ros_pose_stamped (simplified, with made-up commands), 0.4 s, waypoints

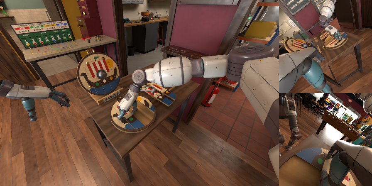R 619 -125 844, -2 6 -100, -36 93 6, 30, tips 24 23 135, 24 92 136, 9 55 79. L 707 238 971, 0 0 -100, -30 96 0, 119, tips 21 14 152, 30 -130 154, 6 -130 154. Base. Head -23 41. Camera 220 -33 1382, 70 -29 -65, -39 -92 0
right_pose: {position: {x: 0.6194, y: -0.1246, z: 0.8437}, orientation: {x: 0.183, y: -0.983, z: -0.029, w: 0.004}}
right_gripper: {position: 0.0297}
right_thumb: {thumb_x: 0.0244, thumb_y: 0.0232, thumb_z: 0.1354}
right_index: {index_x: 0.0244, index_y: 0.0916, index_z: 0.1360}
right_middle: {middle_x: 0.0089, middle_y: 0.0552, middle_z: 0.0794}
left_pose: {position: {x: 0.7074, y: 0.2381, z: 0.9706}, orientation: {x: -0.150, y: 0.989, z: -0.001, w: 0.002}}
left_gripper: {position: 0.1190}
left_thumb: {thumb_x: 0.0214, thumb_y: 0.0136, thumb_z: 0.1519}
left_index: {index_x: 0.0299, index_y: -0.1296, index_z: 0.1536}
left_middle: {middle_x: 0.0058, middle_y: -0.1302, middle_z: 0.1545}
base: {forward: 0.0000, left: 0.0000, turn_left: 0.000}
head: {pan: -0.398, tilt: 0.712}

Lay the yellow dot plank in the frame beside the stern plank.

right_pose: {position: {x: 0.6230, y: -0.1339, z: 0.8768}, orientation: {x: 0.183, y: -0.983, z: -0.029, w: 0.003}}
right_gripper: {position: 0.0308}
right_thumb: {thumb_x: 0.0244, thumb_y: 0.0227, thumb_z: 0.1372}
right_index: {index_x: 0.0233, index_y: 0.0938, index_z: 0.1386}
right_middle: {middle_x: 0.0089, middle_y: 0.0532, middle_z: 0.0885}
left_pose: {position: {x: 0.7074, y: 0.2381, z: 0.9707}, orientation: {x: -0.150, y: 0.989, z: -0.001, w: 0.002}}
left_thumb: {thumb_x: 0.0214, thumb_y: 0.0135, thumb_z: 0.1519}
left_middle: {middle_x: 0.0058, middle_y: -0.1301, middle_z: 0.1545}
base: {forward: 0.0001, left: -0.0001, turn_left: 0.000}
